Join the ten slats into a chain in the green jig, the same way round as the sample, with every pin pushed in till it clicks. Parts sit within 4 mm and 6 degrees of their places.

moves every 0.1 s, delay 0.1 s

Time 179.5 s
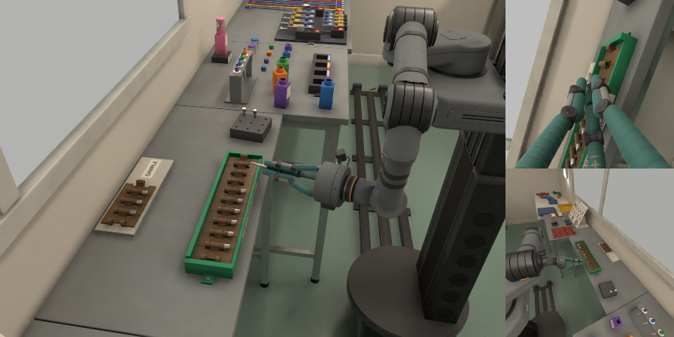C536 R515670474410505544541546579010e579606437

R502515484498479505500
R500514492498488502500
R499509496499495501500
hold
hold
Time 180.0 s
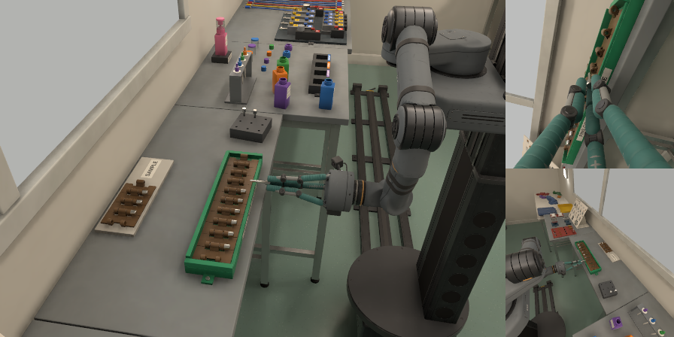C536 R516676468402500518515550585010e587619440

hold
R497503502
R495506503
R493505502
R493502501
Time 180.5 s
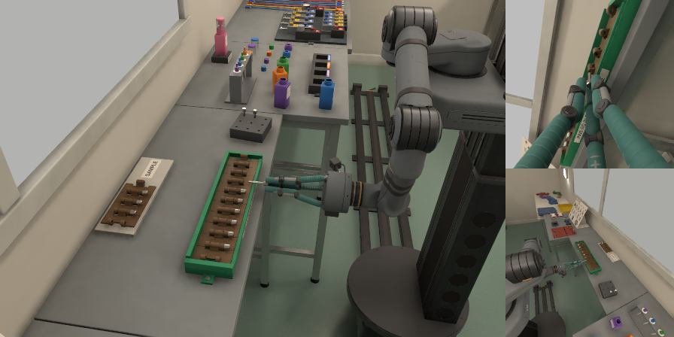C536 R514678469402500518515550585010e586621441

R494500502
R495500501500499500500
R495500501
R495500501
R494500501
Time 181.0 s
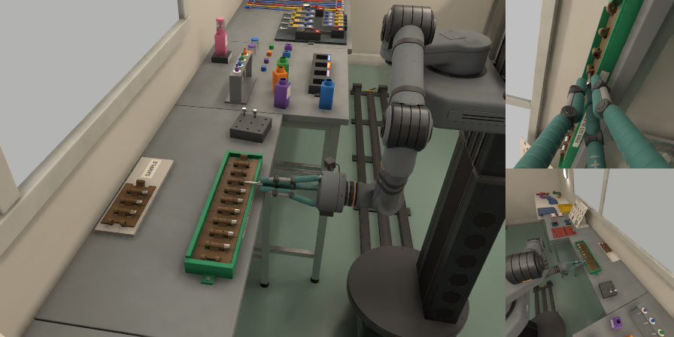C536 R511678469401500517515550585010e582621443

R494500501
R495500501
R496500501
R498500500
hold
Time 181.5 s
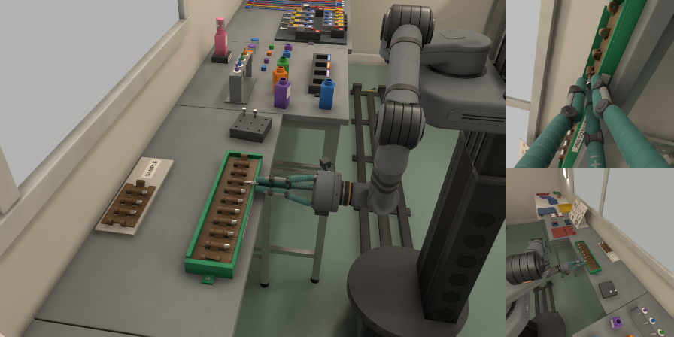C536 R508678470402500517515550585010e579621445

hold
R500500500500500500510
R500500500500500500509
hold
hold
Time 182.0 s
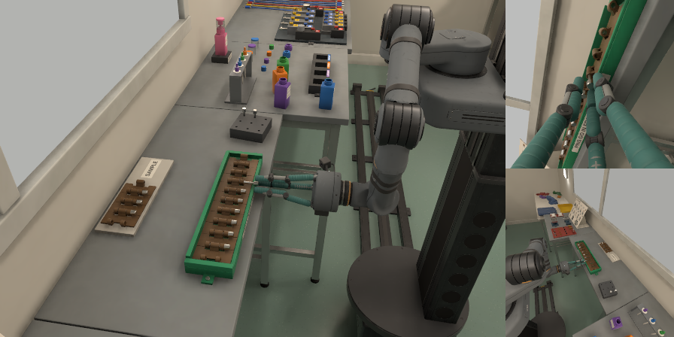C536 R508678470402500517515550585020e579621445

R503500499
R507500499
R509499499
R507498501
R503496504
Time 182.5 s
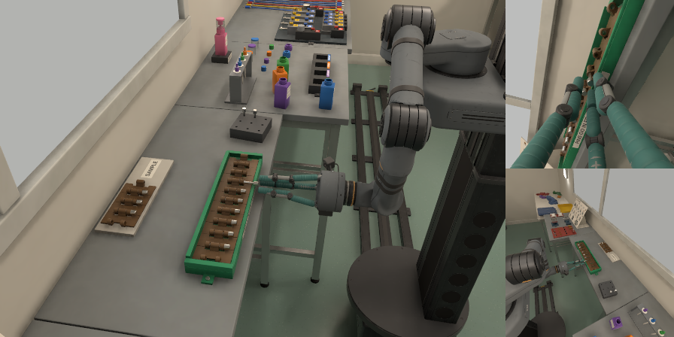C536 R511678469401500517515550585020e581621444

R501493509
R500493510
R498496507
R494498504
R491499503
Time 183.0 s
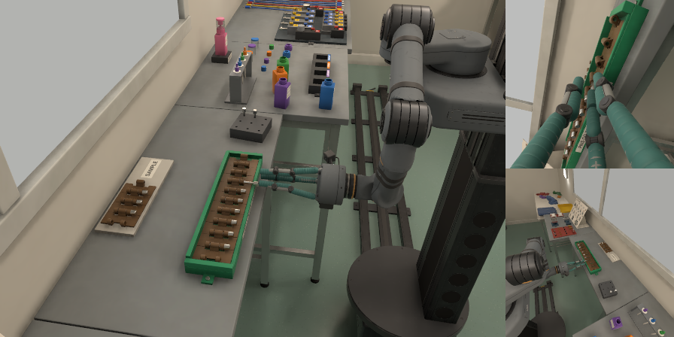C536 R511675473401500517515550585019e581619444

R490500503
R489501503
R488501503
R486501504
R486501504
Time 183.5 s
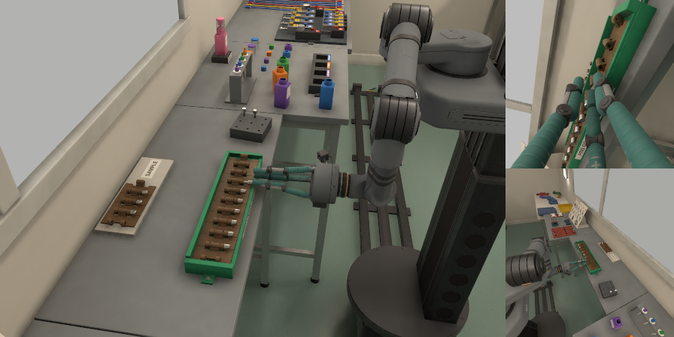C536 R507675474401500517514550585019e576618447

R490501503
R493501503
hold
hold
R499501501
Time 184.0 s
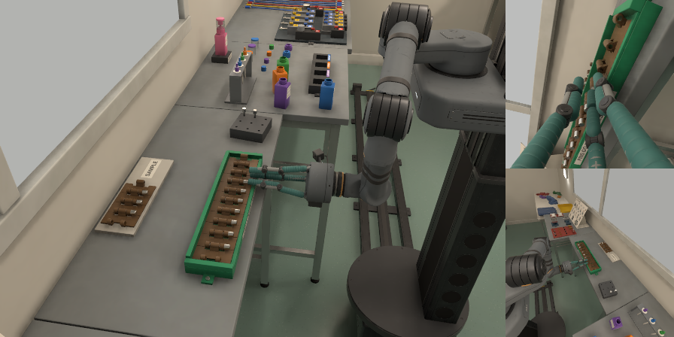C536 R504675474401500516514550585019e573618449

R502499500
R505491500500502500500
R507483502501504500500
R505483511503512499500
R501488522504520498500
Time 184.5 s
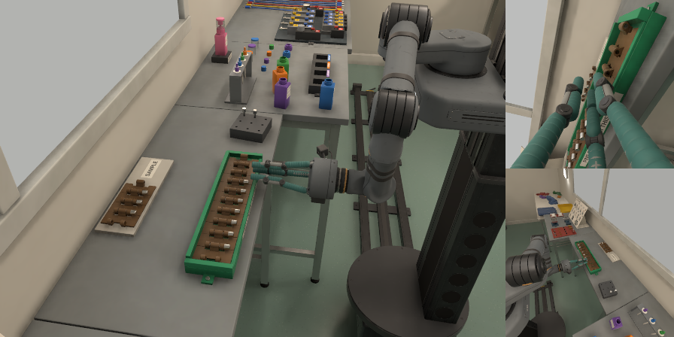C536 R507670476402500522519549585020e575614446

R499494530504527495500
R499497534503531493500
R500498535502532492500
R502498536500532491500
R503498535497531490500
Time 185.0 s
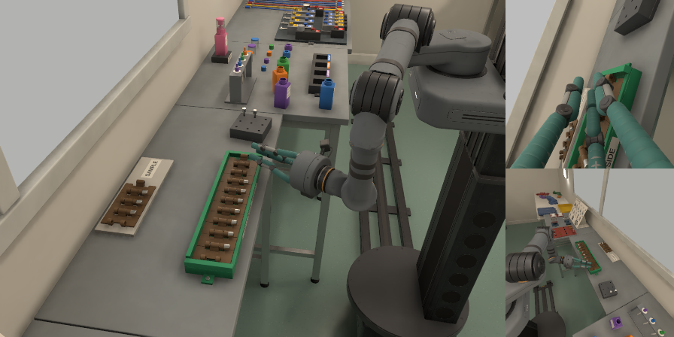C536 R507668493428508569565539565019e564604444

R504498534495530489500
R505497533493530489500
R505496531490529490500
R506496530487528491500
R507496530485527491500
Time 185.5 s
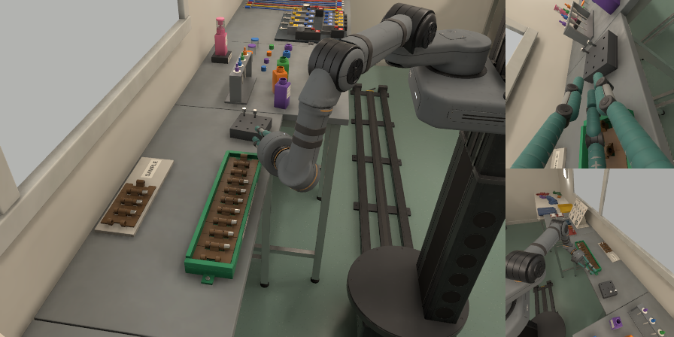C536 R509666511479529593595527513019e545592456

R506496529483527493500
R505496526481526495500
R504496525479525498500
R503496525478524500500
R501496524477523503500
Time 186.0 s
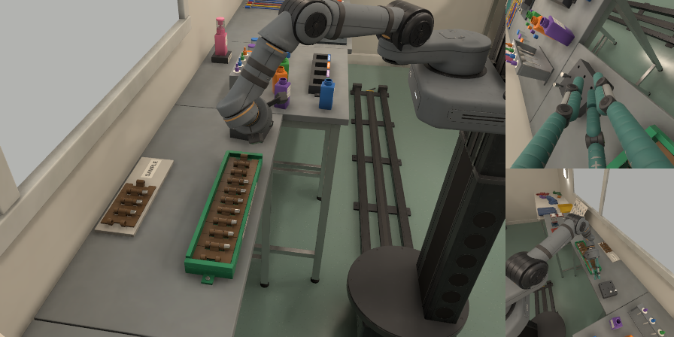C536 R512664525526561575590512458020e531578482

R499496524477522506500
R497496524478521510500
R495496525478520513500
R493497526479519517500
R492498528481519520500
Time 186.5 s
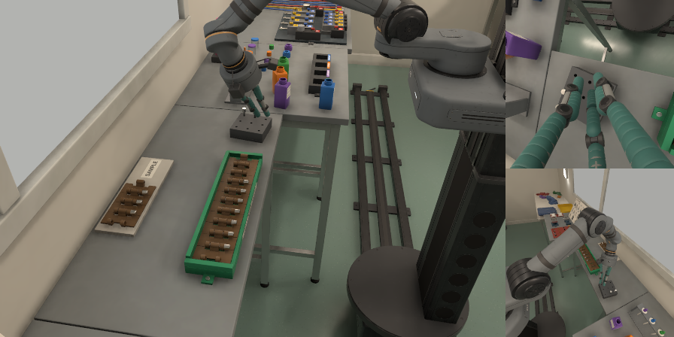C536 R510662539534589529566500425019e530561516

R491500530484518522500
R490502530487516522500
R492503523492512517500
R495503515495508511500
R498503506498504506500
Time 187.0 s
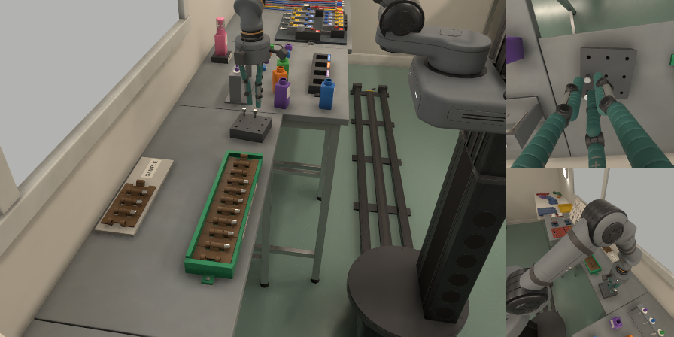C536 R505662553503600501542500409020e542546542

hold
R500500500
hold
R500501500
R501504500
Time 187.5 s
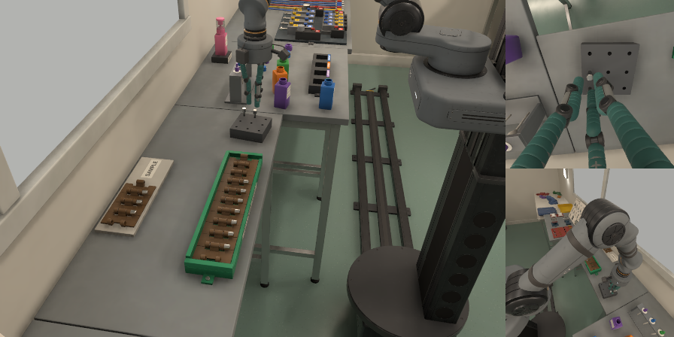C536 R505663555500600500540500408020e544545545

R501507499
R500511500
R499514500
R500512500
R500508500
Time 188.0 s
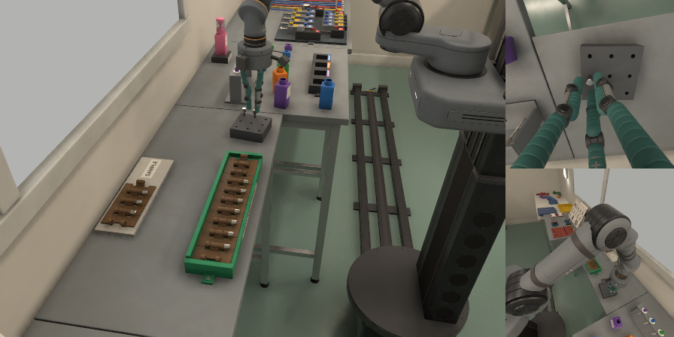C536 R505668554500600500540500408020e542548545

R501504500
R500501500
hold
R500500500500500500481
hold
R500500500
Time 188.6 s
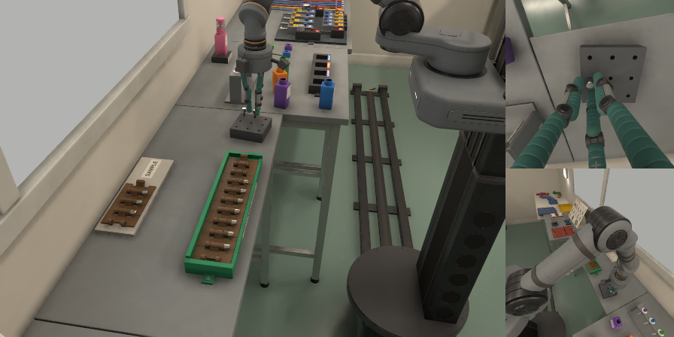C536 R505670554500600500540500408019e541549546

hold
hold
hold
hold
hold
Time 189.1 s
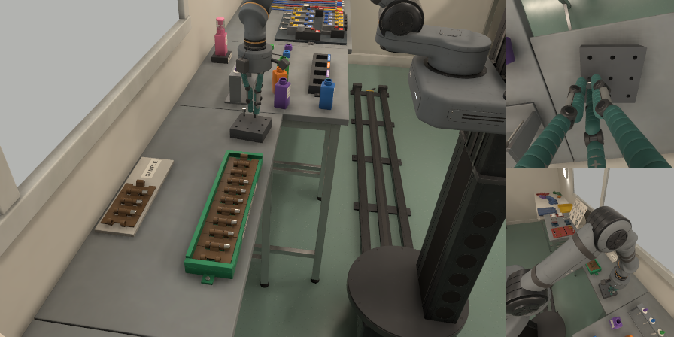C536 R505670554500600500540500408010e541549546

R500492500
R500482500
R500472500
R500467498500499498500
R501475490501496493500
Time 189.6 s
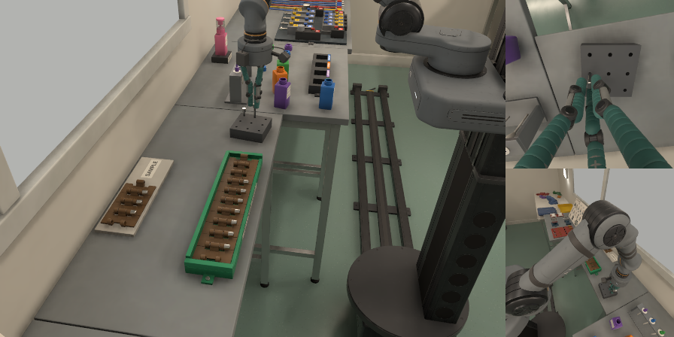C536 R505662554500600500540500408010e544545545

R502488480504492488500
R504498470509486482500
R505502463514482478500
R506505461518481479500
R507507463520480482500
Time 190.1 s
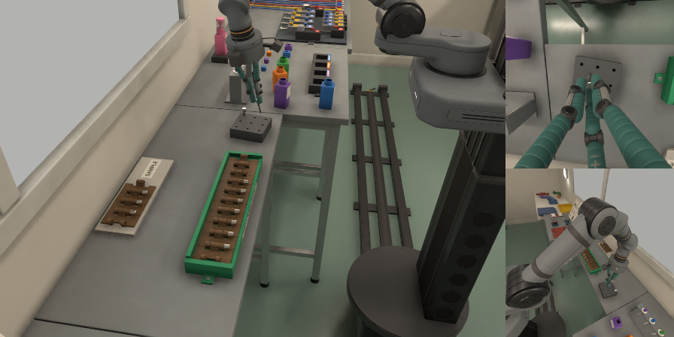C536 R507655543524596514557498418010e537550530

R508507466522479485500
R508507468523479489500
R507508469523478493500
R506509470523476496500
R505509471523476499500
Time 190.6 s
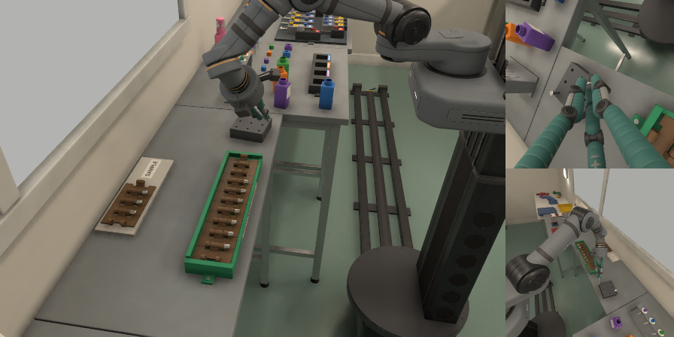C536 R511659524531573560584509446010e530567494

R504508471522476502500
R504508472520474504500
R504509473518473506500
R504508473516473509500
R504508473513472510500
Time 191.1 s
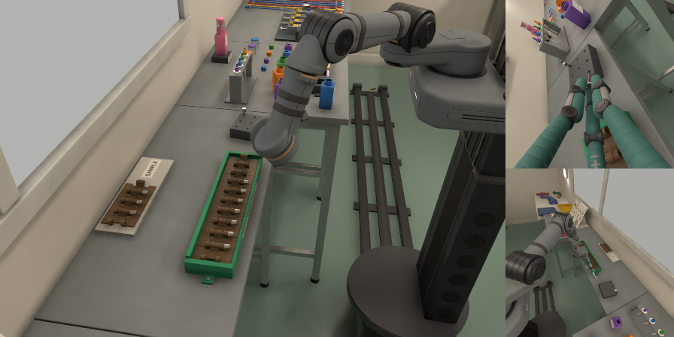C536 R513664509491542590597525498010e542582461

R504507473511472510500
R504507474509471511500
R504507473506471511500
R504506473504470511500
R505505474503470511500
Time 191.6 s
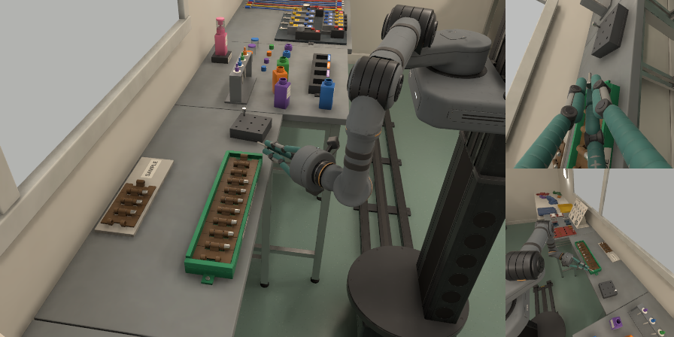C536 R515668495442518580579538548010e564597442

R506505475501469510500
R504508475499469508500
R503512477498471506500
R500514484498479504500
R498514491498488502500
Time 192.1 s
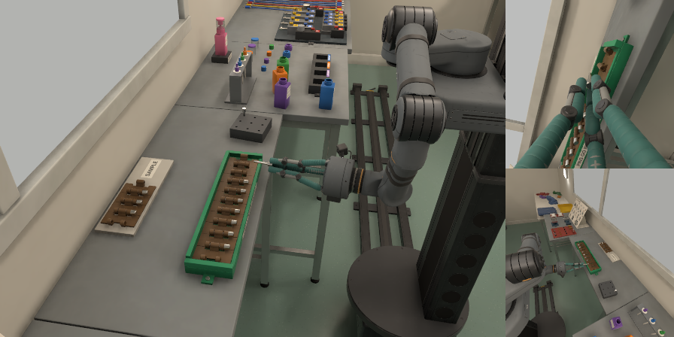C536 R518672480404502529526548584010e587615440

R498509496499494501500
hold
hold
hold
R497504502
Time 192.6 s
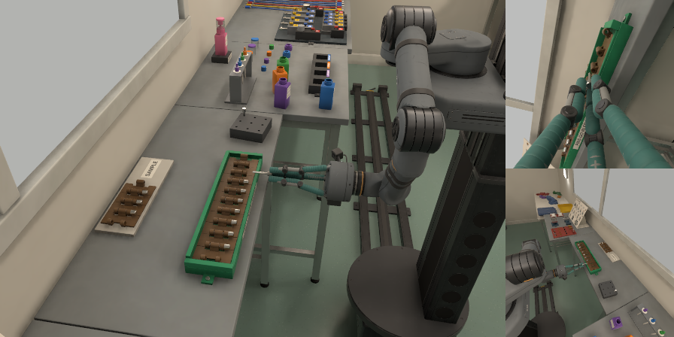C536 R517676477401500517515550585010e588622443

R495506503
R493505503
R493502502
R494501502
R495500501
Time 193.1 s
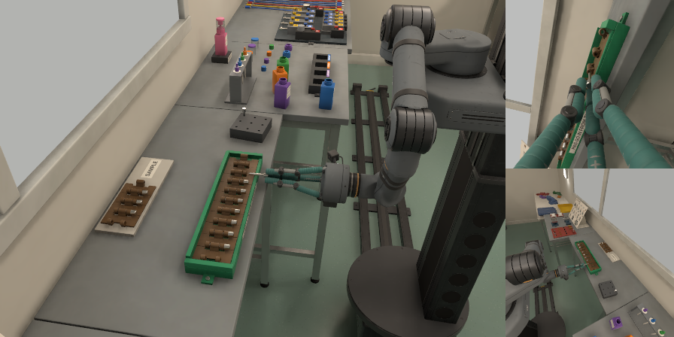C536 R515678479402500518515550585010e584623445

R495500501
R495500501
R494500501
R494500501
R495500500
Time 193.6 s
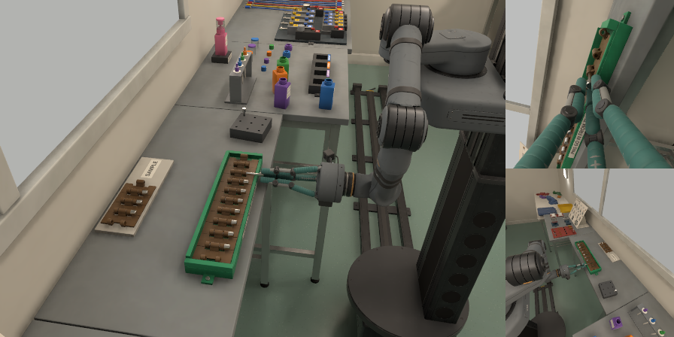C536 R512678479402500518515550586010e581623447

R496500500
hold
hold
hold
R500500500500500500510
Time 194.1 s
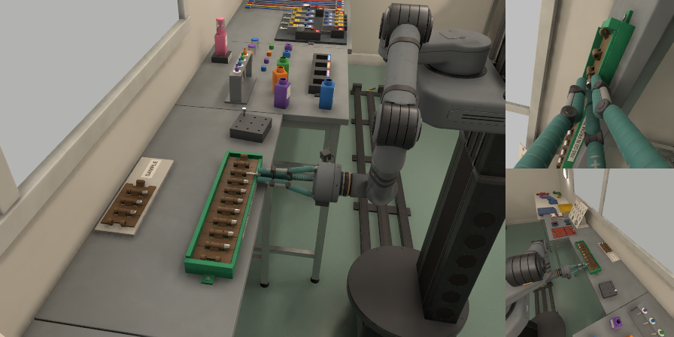C536 R510678479402500517515550585010e579623448

R500500500500500500509
hold
hold
R503500500
R507500499
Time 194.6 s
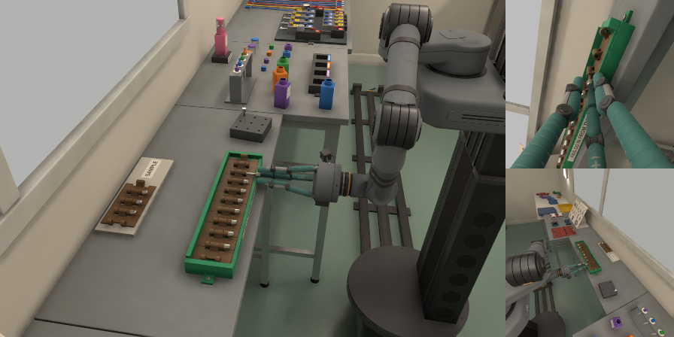C536 R510678479402500517515550585020e579623448

R508499499
R507498501
R504496504
R502493509
R500493510
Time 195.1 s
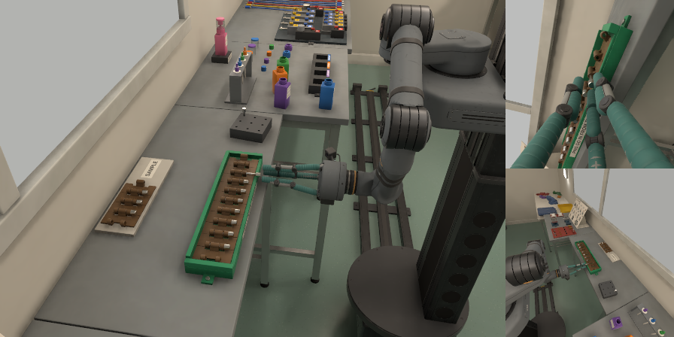C536 R513677480402500517515550586020e582623446

R497495506
R494498503
R491500503
R490501503
R489501504
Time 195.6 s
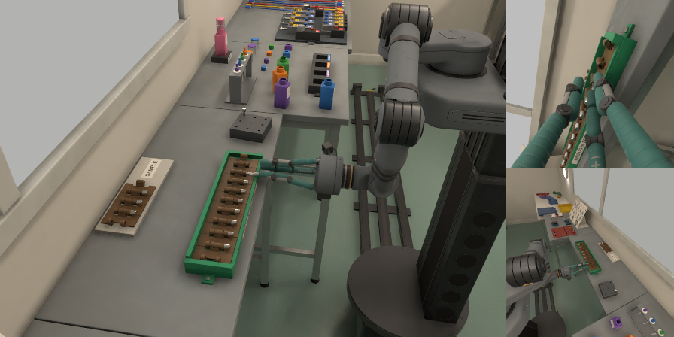C536 R511675483401500517515550585019e579621448

R487501504
R486501504
R487502504
R490502503
R493501503
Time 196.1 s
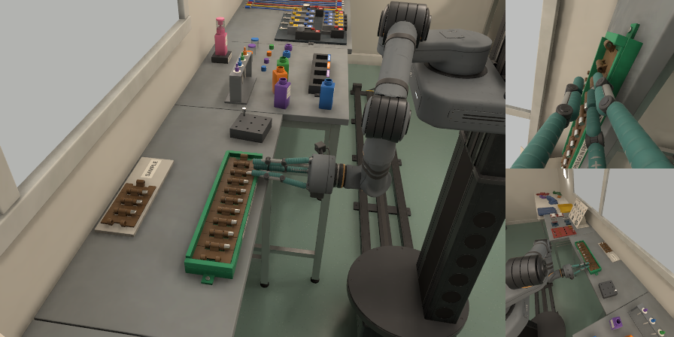C536 R507675484401500517514550586019e573620451

hold
hold
hold
R499501501
R502499500
R505491500500502500500
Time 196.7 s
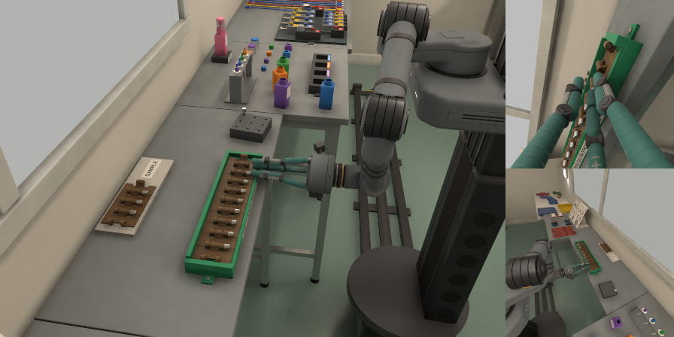C536 R506675484401500517515550586019e573620452

R507482502500504500500
R504483510502512500500
R500489520504521500500
R497495528504529498500
R497498532503532496500
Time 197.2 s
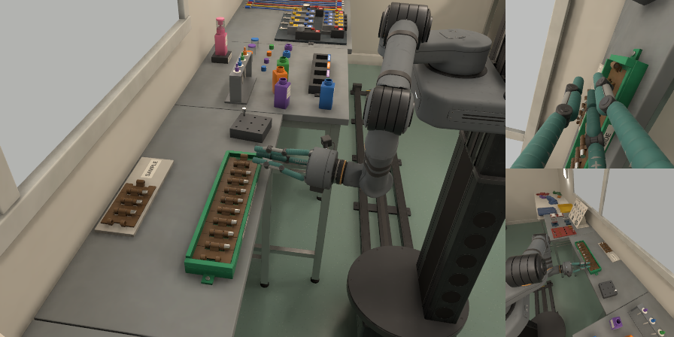C536 R508668490408499539534547582019e572613447

R498499534501533495500
R499498533499533493500
R500498532497532492500
R502498531495531492500
R503497530492530491500
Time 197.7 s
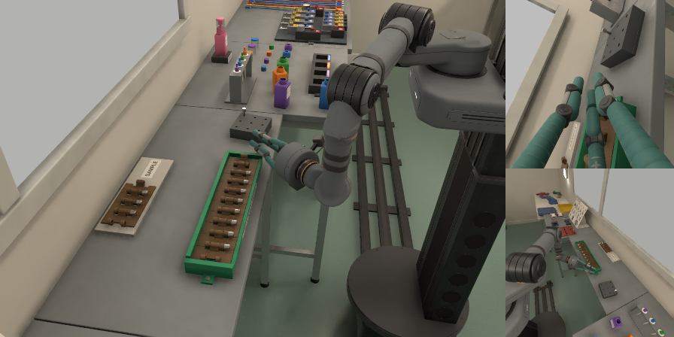C536 R507667508449509585580539544020e554603451

R503496528490530491500
R502496527487529492500
R502497526485528493500
R502496525483527495500
R502496523481526497500
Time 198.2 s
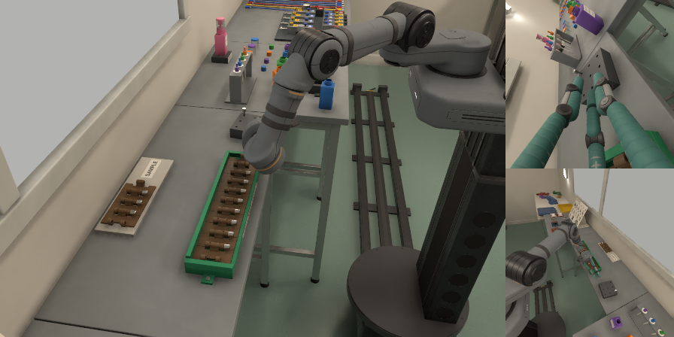C536 R509666521498532595595530491020e536592469

R500496522479525499500
R498496522477524501500
R496496522476522504500
R494495522476521507500
R492495522476520511500
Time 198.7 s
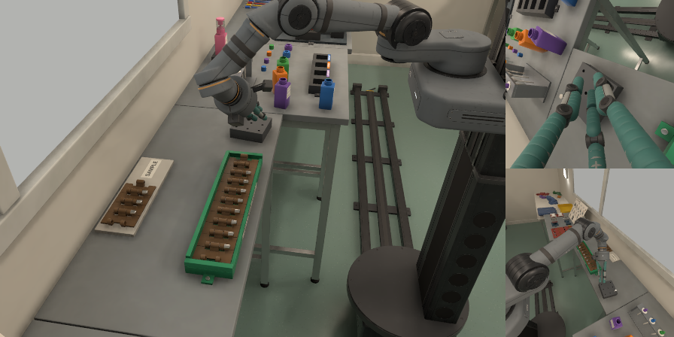C536 R508663535539570560576513437020e526578497

R490496523477519514500
R488497525478518517500
R486498526480517520500
R486500528483516523500
R486502528486514524500
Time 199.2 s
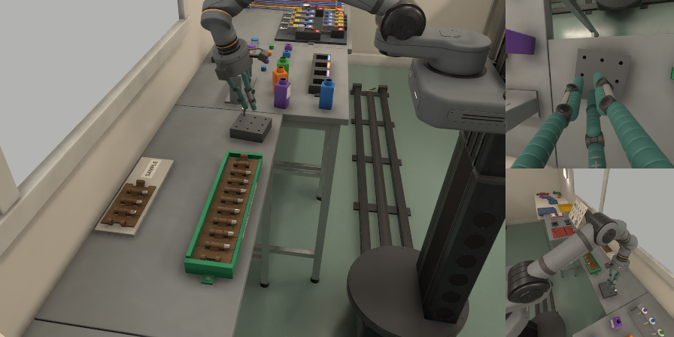C536 R501661548525596514549501413020e530560529

R489503523490511520500
R493504516495507513500
R496503506498503506500
R499501501499501502500
hold
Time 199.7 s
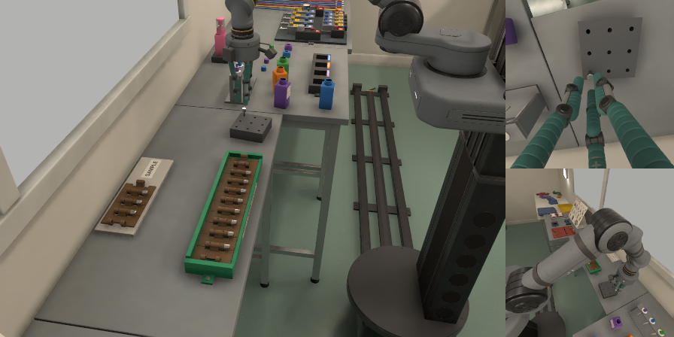C536 R496663558500600500535500406020e540551546

hold
hold
hold
R500504499
R500508499
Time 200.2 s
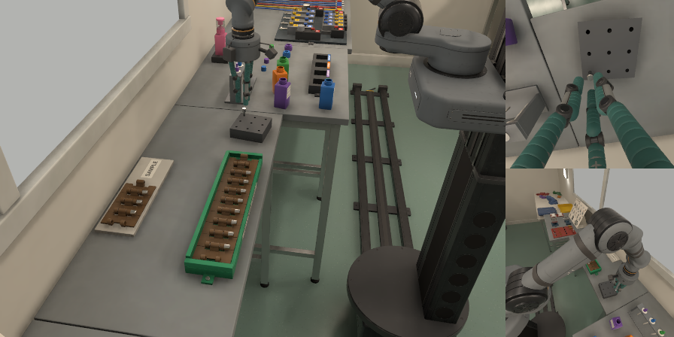C536 R497663558500600500535500406020e540550546

R500512499
R500514500
R500512500
R500508500
R500504500
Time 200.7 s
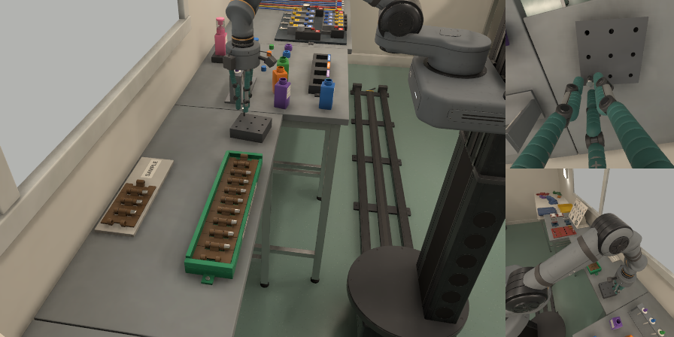C536 R497669557500600500535500406019e538554546

hold
hold
R500500500501500500481
hold
R500500500500500500500
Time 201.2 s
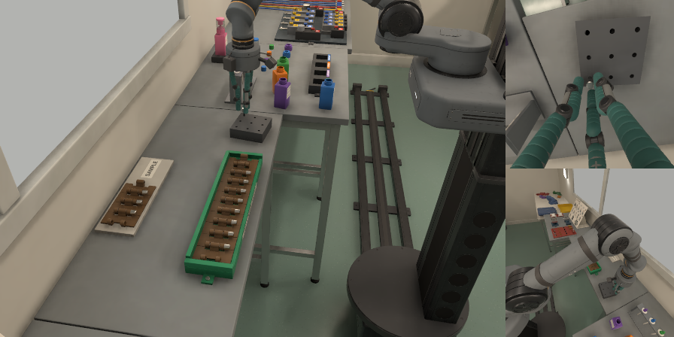C536 R497670557500600501535501406018e537554546

hold
hold
hold
hold
hold
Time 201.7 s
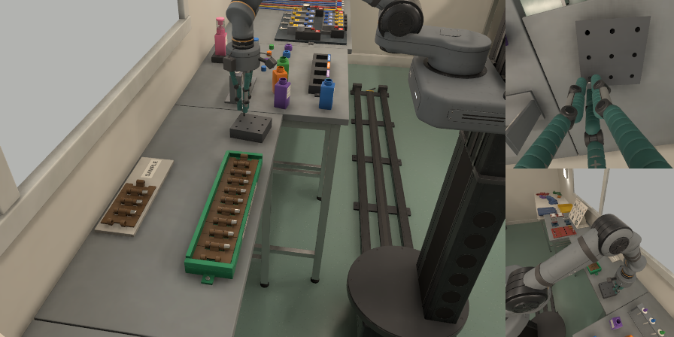C536 R497670557500600500535500406010e537554546

R500492500
R500482499
R501472499
R501467498500499498500
R503475490502496493500
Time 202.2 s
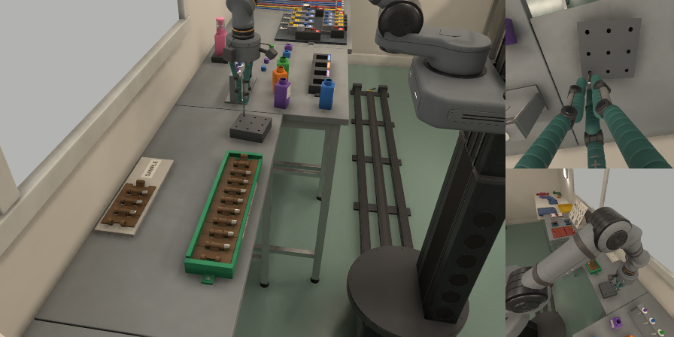C536 R497660557500600500535500406010e540550545

R504488479505492486500
R507499468510488480500
R510503462514485477500
R512506462519483478500
R513507465521481481500
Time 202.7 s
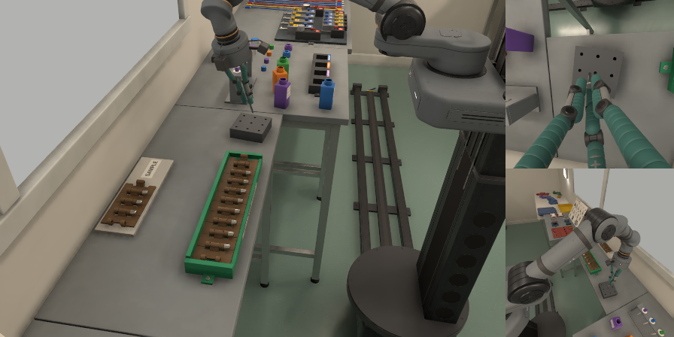C536 R501656543528594519553501415010e533556530

R513508467523480484500
R513508469524479488500
R513509471525478492500
R512509472524477495500
R511509473523476499500
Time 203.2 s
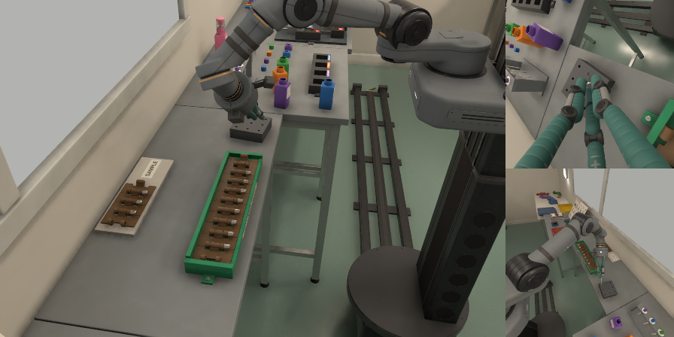C536 R508660526531567567582516446010e528573495

R510509475522475502500
R509509476520474504500
R508509476518474505500
R508508477516473507500e534527458
R507507477514472508500
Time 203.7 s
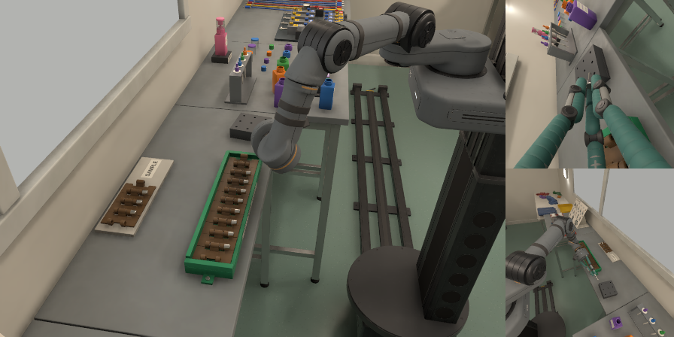C536 R512665512487535593594534500010e540586463

R507507479511471509500
R507507478509471509500
R507506477507470509500
R507505477505470509500
R507504478503469508500
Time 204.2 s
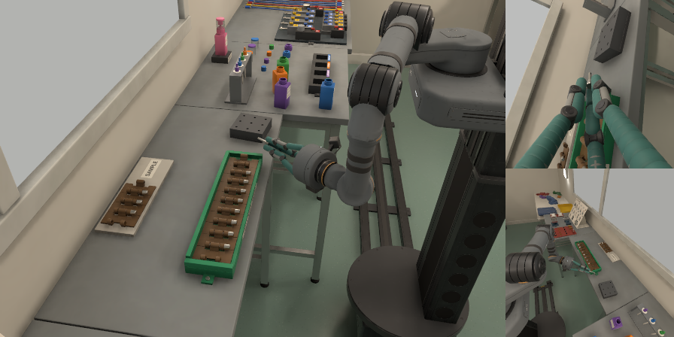C536 R516669501439513578574543551010e563600446

R507504478501469507500
R506508478499469506500
R504511480499470504500
R501513486499478503500
R499514492499487501500
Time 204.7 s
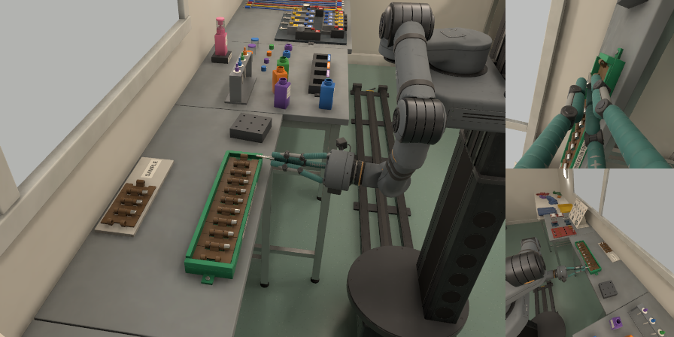C536 R520673488403500526523549584010e588617444

R498510496499494500500
hold
R500500500
hold
hold
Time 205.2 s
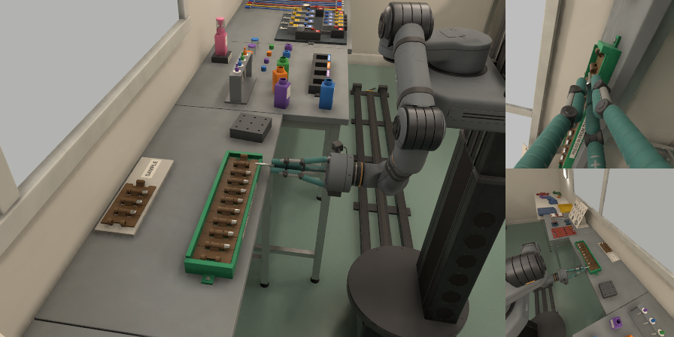C536 R519676487402500518516550585010e590624447

R497503501500499501500
R495506502500498501500
R493505503
R493502502
R494500501
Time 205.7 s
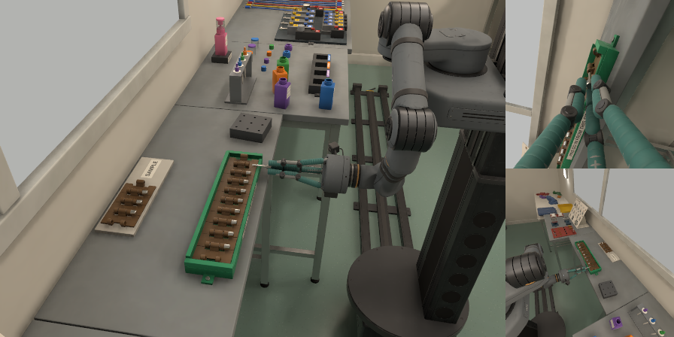C536 R517678488401499516514550585010e587626450

R495500500
R495500501
R494500501500499500500
R494500501
R495500501
